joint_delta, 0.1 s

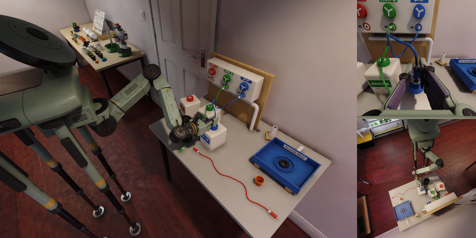R joints -21 111 106 126 151 103 -120, 767 -197 193, 96 17 -22, 18 -98 1, 13. Torso joints 615. Base. Camera 316 -769 864, 29 68 -67, 89 -45 -7

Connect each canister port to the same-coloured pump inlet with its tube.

R503494508499507502496487 B500500500
